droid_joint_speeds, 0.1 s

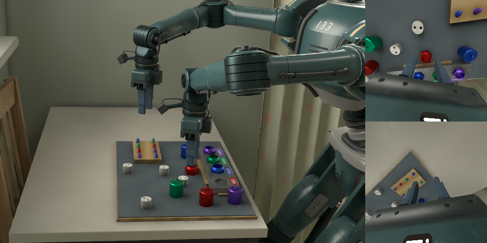R joints 91 42 -99 87 -89 82 -110, 518 -226 119, -1 0 -100, -43 -90 0, 40. L joints 89 13 -108 96 -93 72 -117, 407 0 57, -1 0 -100, -34 -94 1, 45. Torso joints 356. Base. Camera 625 1305 622, -13 -93 -33, -99 12 5

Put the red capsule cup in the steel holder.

[0.00, 0.00, 0.00, 0.00, 0.00, 0.00, 0.00, 0.63, 0.00, 0.00, 0.00, 0.00, 0.00, 0.00, 0.00, 0.59, 0.000, 0.000, 0.000, 0.00]
